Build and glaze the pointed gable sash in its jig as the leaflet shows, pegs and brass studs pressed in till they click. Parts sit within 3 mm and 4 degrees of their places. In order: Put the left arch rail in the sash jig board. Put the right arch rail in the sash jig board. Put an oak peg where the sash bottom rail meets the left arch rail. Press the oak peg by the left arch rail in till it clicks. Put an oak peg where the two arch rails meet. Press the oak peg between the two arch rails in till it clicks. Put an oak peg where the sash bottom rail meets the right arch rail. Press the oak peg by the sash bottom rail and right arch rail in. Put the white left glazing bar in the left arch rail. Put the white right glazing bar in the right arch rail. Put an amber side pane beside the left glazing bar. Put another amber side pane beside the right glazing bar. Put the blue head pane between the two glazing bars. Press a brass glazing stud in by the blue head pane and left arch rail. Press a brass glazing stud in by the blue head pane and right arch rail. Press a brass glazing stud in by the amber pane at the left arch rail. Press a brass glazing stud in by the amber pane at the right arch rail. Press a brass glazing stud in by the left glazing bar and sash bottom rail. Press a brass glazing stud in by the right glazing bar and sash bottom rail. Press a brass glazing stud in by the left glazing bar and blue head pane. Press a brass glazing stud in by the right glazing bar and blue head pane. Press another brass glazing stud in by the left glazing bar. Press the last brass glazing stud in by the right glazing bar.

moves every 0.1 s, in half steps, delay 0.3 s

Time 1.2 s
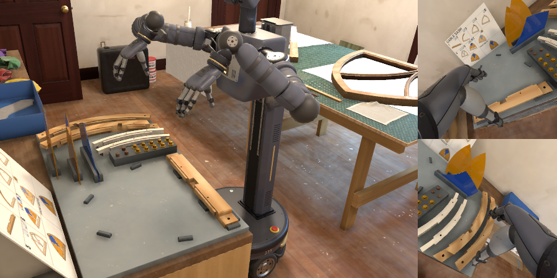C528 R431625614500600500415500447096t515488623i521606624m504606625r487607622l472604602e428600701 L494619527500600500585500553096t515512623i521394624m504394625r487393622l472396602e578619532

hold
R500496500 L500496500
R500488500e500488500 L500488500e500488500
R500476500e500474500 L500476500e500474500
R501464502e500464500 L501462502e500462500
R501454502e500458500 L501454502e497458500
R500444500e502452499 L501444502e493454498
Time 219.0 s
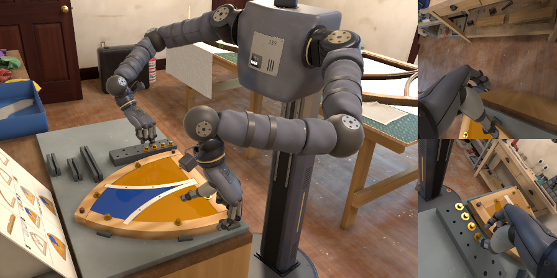C528 R450667557503600498584496446011t515528624i515565625m506544574r490540565l479539559e450596639 L505638420468594510411466529084t503526615i521427626m502426626r490460567l478461560e574594439

hold
Rt500499501
Rt500503500i500496500
R499502498t500504500i500495500
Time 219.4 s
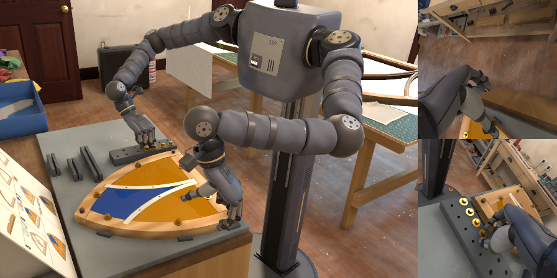C528 R449672558503600498585497448011t515528624i515565625m506544574r490540565l479539559e450598637 L505638420468594510411466529084t503526615i521427626m502426626r490460567l478461560e574594439

R500502497t500505500
Rt500505500i501495500
Rt500504500
Rt500505500
Rt500504499i500496499
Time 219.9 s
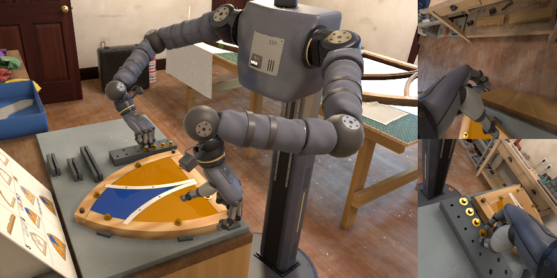C528 R449672558503600498585497448007t515530624i515561625m506544574r490540565l479539559e450598637 L505638420468594510411466529084t503526615i521427626m502426626r490460567l478461560e574594439

Rt500508497i501492497m500500497r500500498l500500498
Rt501512496i502489496r500500497
R500498500m500500497l501500497
R500494500m500500497r500500497
R500486500m500500497r500500497l501501498
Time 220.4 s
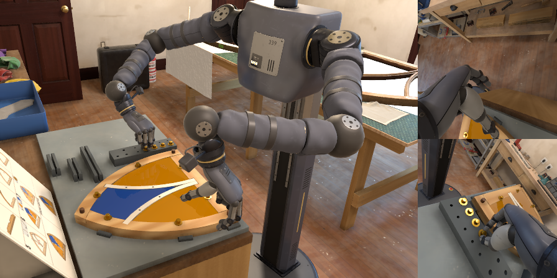C528 R449672558503600498585497448002t515533624i516557625m506544574r490540565l479539559e450598637 L505638420468594510411466529084t503526615i521427626m502426626r490460567l478461560e574594439

R500482500t500507498i500494498m500500497l500500498
R500478500t501504499i500496499m500500497r499500497l500500498
R502474499m500500497r499501498l500500498
R502466496
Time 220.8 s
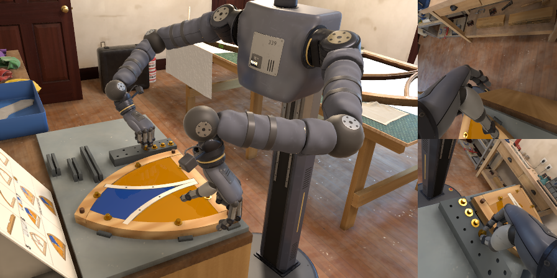C528 R449671558503600498585497448001t515534624i517557625m506544570r491540562l479539556e450597638 L505638420468594510411466529084t503526615i521427626m502426626r490460567l478461560e574594439

R501462483500502500500t500504499m500500499l500501499
R504472446500508500500
R509488407500514500500
R510496377500518500500e478532413
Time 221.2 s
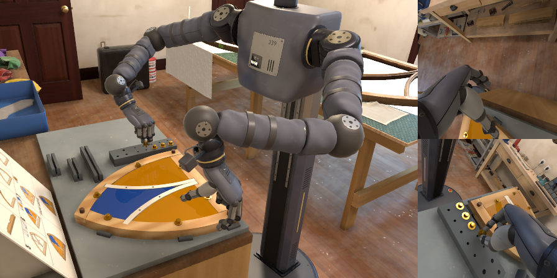C528 R449665558503600498585497448002t516534624i516557625m506544566r490541559l479540554e450595639 L505638420468594510411466529084t503526615i521427626m502426626r490460567l478461560e574594439

R510500362500520500500t500505499r500501501e479530399
R511498358500520500500t501506498i501494498r500501500e485528394
R513500359498520501500t501507498i501493498m500500499r500501499e492526390
R511498360498522501500t501508497i501492497m500501498r500501498l500501499e498518385
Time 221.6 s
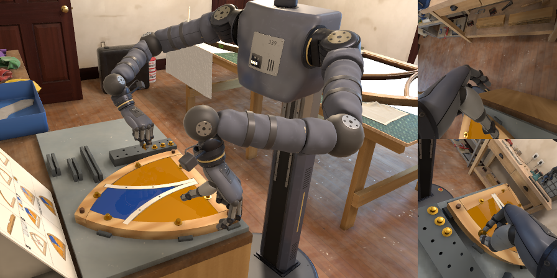C528 R450661540503600498580497440002t515534624i516557625m506544566r490541559l478541553e446599627 L505638420468594510411466529084t503526615i521427626m502426626r490460567l478461560e574594439

R511498360498522501500t501509497i502491496r500501498l500501498e505512384
R513500359498522501500t501511497i502490496m500500498r500501498e514508382
R513502362498520501500m500500498
R510508375498518501500
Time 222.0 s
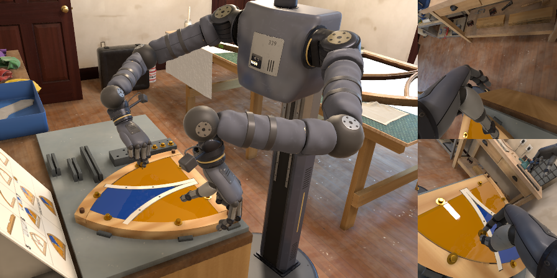C528 R452661514503600498572497430001t515534624i516557625m506544566r490542558l478541553e444605603 L505638420468594510411466529084t503526615i521427626m502426626r490460567l478461560e574594439

R509514394498516501500
R506526437498510501500
R500532476
R499526498498502501500
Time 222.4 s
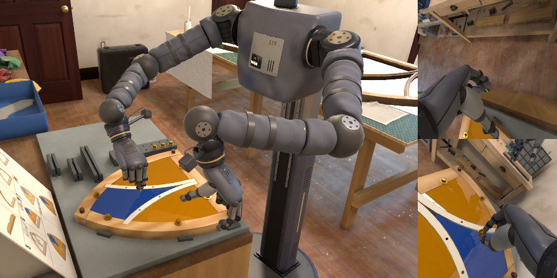C528 R454661484503600498560497420001t515534624i517556625m506545563r490543556l478542551e449606577 L505638420468594510411466529084t503526615i521427626m502426626r490460567l478461560e574594439

Rt500507498i500494498
Rt500504499i500496499m500500501
Rm500499502r500499501l501499501
R500502500m500499503r500499502l501499502
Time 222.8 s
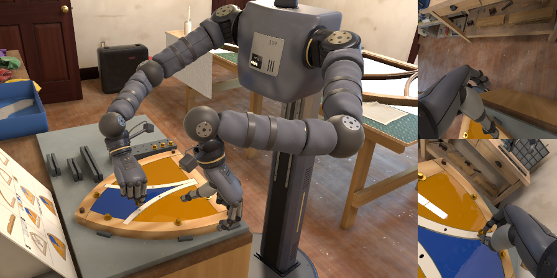C528 R455667472502600497555497417001t516535624i517557625m506545563r490543556l478542551e453608568 L505638420468594510411466529084t503526615i521427626m502426626r490460567l478461560e574594439

R499504498t501504499
R499504498
R499506498
R500510500
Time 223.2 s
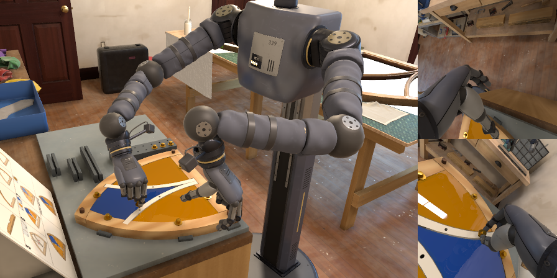C528 R456667473502600497555496417002t515534624i516557625m507544564r490542557l478541552e453608569 L505638420468594510411466529084t503526615i521427626m502426626r490460567l478461560e574594439

R500512500
R500512500
hold
hold
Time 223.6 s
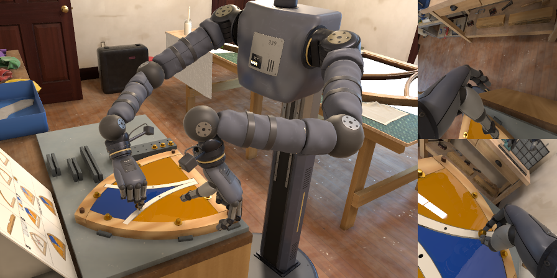C528 R455669472502600497555496417002t516534624i516557625m507544566r490542558l479541553e454609568 L505638420468594510411466529084t503526615i521427626m502426626r490460567l478461560e574594439

hold
R500506500t500503499i501496499m500500501r500500501l500500501
R500512500m500500502
R500520500r500499502
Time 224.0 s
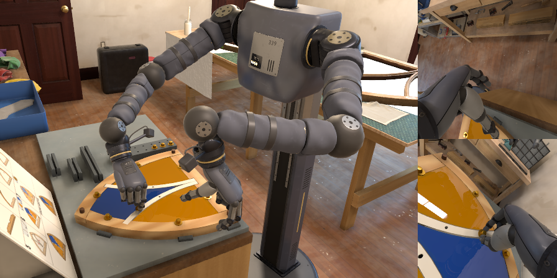C528 R455671472502600497555496417002t516534624i516557625m507544566r490542558l479541553e455609568 L505638420468594510411466529084t503526615i521427626m502426626r490460567l478461560e574594439

R498524501
R500530503
R500536503
R498536504t500505499
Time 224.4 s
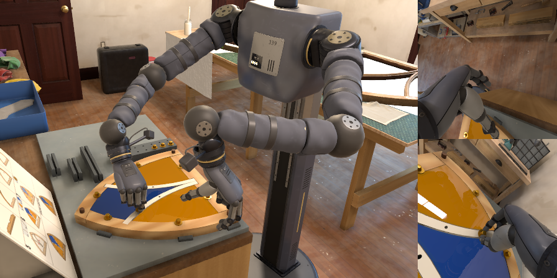C528 R455672472502600496555496417002t516533624i517556625m507544567r490541560l478541554e455610567 L505638420467594510411466529084t503526615i521427626m502426626r490460567l478461560e574594439

R498534504503500500500t500506499i500496499r500501499
R498522504m500500499
R498510504
R497500503r500500499l500500499e492494507
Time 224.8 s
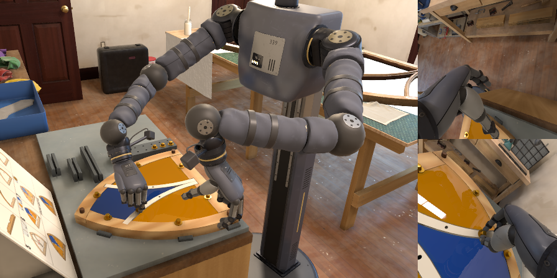C528 R455672472502600496555496417002t516533624i517556625m507544568r490541560l478541554e456610566 L505637421467594510411466529084t503526615i521427626m502426626r490460567l478461560e574594439

R497492503m500500499e491490505
R498486501
R500482500t500504499
R501484502
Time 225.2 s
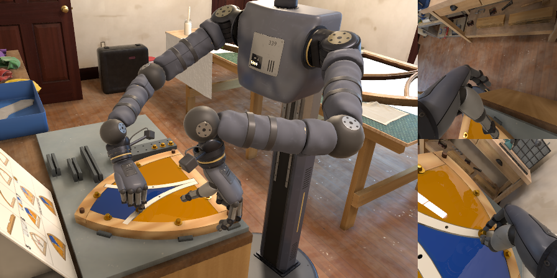C528 R455672472502600497555497417002t516534624i516557625m507544567r490542560l478541554e455610567 L505638420468594510411466529084t503526615i521427626m502426626r490460567l478461560e574595439

Rt500503499
Rt500502500m500500501l501500501
Rt499499501i499505501m500500508r500499507l501498506
R500498500t500498501i500503501m500500505r500499504l500499504
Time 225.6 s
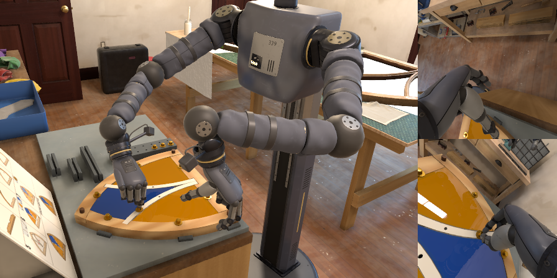C528 R455669472502600497555497417000t516537623i517553624m507544566r490542559l478541553e454608568 L505638420467594510411466529084t503526615i521427626m502426626r490460567l478461560e574595439

R500484506t499496501i499505501
R500468518500498500500t500493500i499507500m500500502r500500502l500500502
R499472554500492500500t500492500i499509500
R499484591500488500500t500493500i499508500
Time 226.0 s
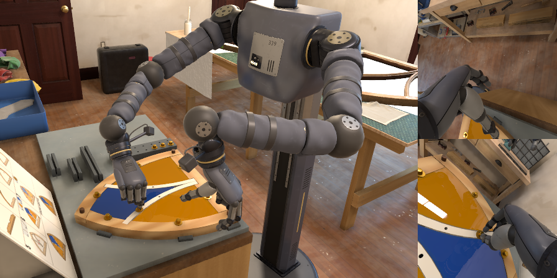C528 R455669472502600497555497417000t515537624i516556625m507544572r490541564l479539558e454608568 L505638420468594510411466529084t503526615i521427626m502426626r490460567l478461560e574595439

R499494618500484500500m500500501r500500501
R501498629499482498500e473494616
R502500633502482499500
R502500631502480499500
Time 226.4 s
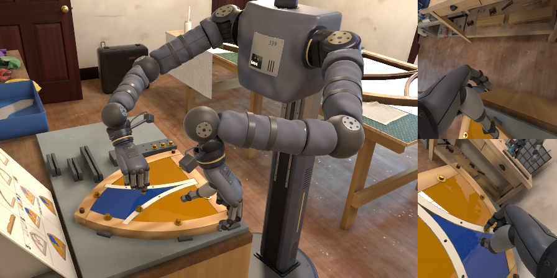C528 R455664486501600497560497420010t515529624i515565625m507544574r490541565l479539559e449607580 L505638420468594510411466529084t503526615i521427626m502426626r490460567l478461560e574595439

R502500631502480499500
R501500632502482499500
R501500632502482499500
R501500632502480499500
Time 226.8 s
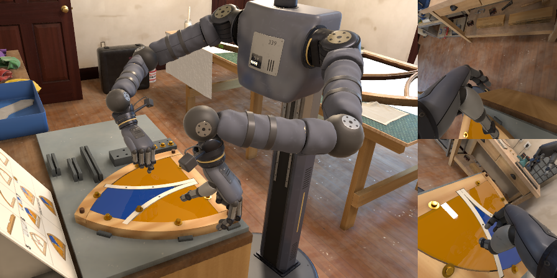C528 R455664514502600497571497429012t515528624i515565625m507544574r490541566l479539559e445606604 L505638420468594510411466529084t503526615i521427626m502426626r490460567l478461560e574594439

R499500630502480499500
R500502625502482499500
R501518605502486499500
R500534577502490499500e514476541
